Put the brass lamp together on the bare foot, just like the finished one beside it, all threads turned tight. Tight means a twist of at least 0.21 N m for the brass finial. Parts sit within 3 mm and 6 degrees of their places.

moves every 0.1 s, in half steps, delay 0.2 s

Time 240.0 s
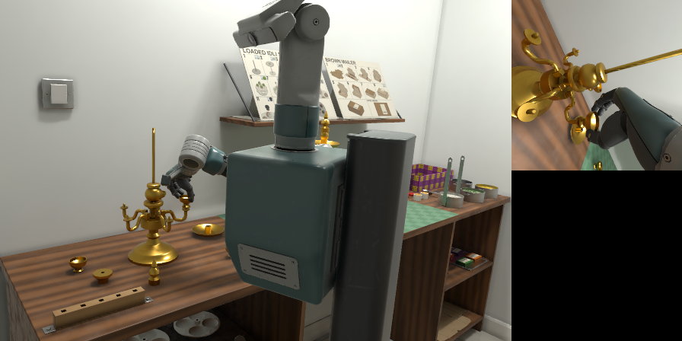C512 R453586556523585547421488560035t515522624i524571625m506572625r490543555l478542551e535579537

R499504496
R498510497
R498508497
hold
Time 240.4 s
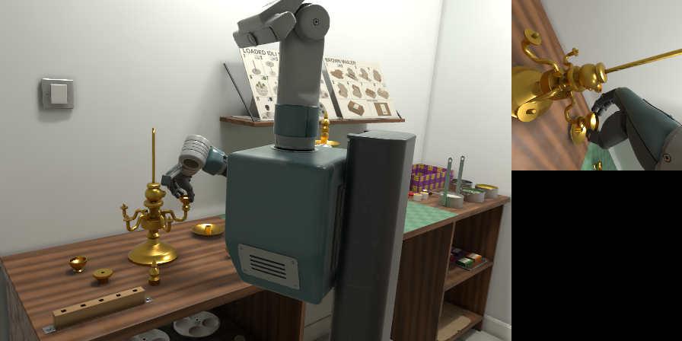C512 R453586555523585548421488560034t515522624i524571625m506572625r490543555l478542551e535579537

hold
Rt501510498i499494499m500495498
Rt501500500i500499500m500499500
Rt500499500i500501500m500501500
Rt500499500i500502500m500502500
Rt500499500i500502500m500503500
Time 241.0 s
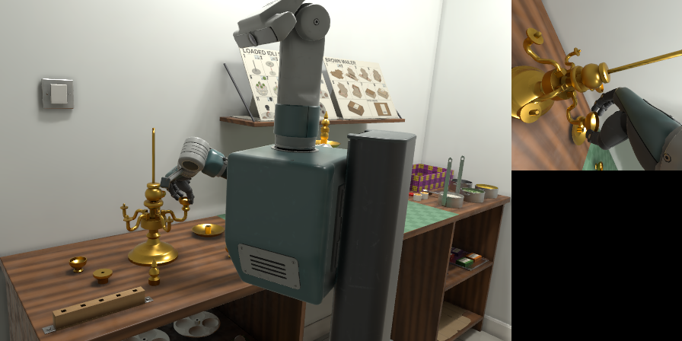C512 R452587555523585548421488560036t515520624i524571626m506571625r490543555l478542551e535580537

Rt500498500i500503500m500504500
Rt500492500i500508500m500508500r500499504l500499503
Rt500491500i500510500m500509500
Ri500507500r500498506l501498506
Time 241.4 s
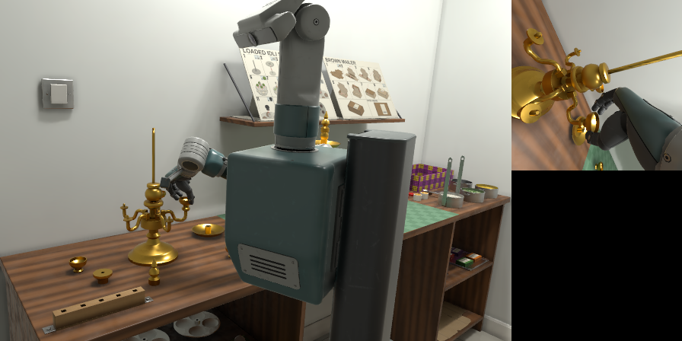C512 R452587555523585547421488560042t515518624i524575626m506576625r490543556l478542551e535580537

Rt500497500r500499504l500499503
Rr500500504
Rr500500502l500500502
Rr500500502
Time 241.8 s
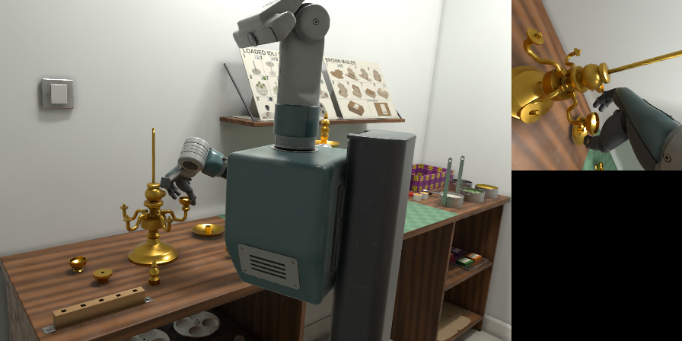C512 R452587555523585547421488560058t515510624i524583626m506583625r490541562l478540556e535580537

Rr500500502
R502496496r500500502l501500501
R502494496l501500501
R503484498
R507468499l500499501
R522460508500504500500
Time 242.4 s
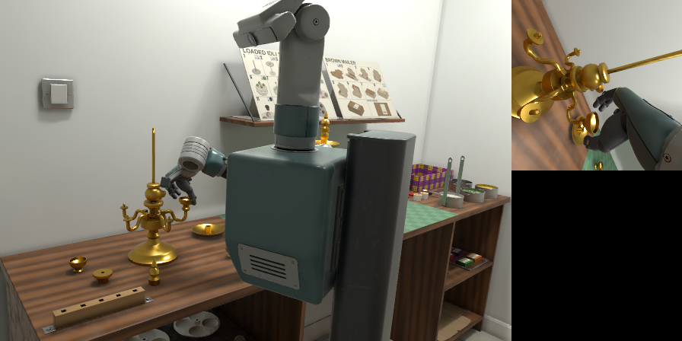C512 R452587555523585548421488560059t515510624i524583626m506583625r490541566l479540558e535580537

R546466520496508501500
R571486528491514502500e568474513
R592514527488522504500
R594542513485526507500
